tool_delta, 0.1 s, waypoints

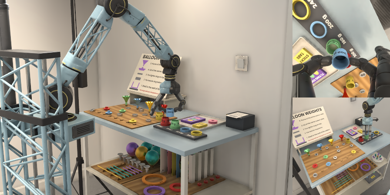R 125 477 1932, -1 100 0, -100 -1 4, 38, tips 0 -34 158, 30 99 175, 0 28 161, -30 94 176. Camera 584, 0 20 98, 100 1 0

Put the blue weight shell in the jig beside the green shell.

R530462507501501500486t500507498i500500500m500490496r500500501
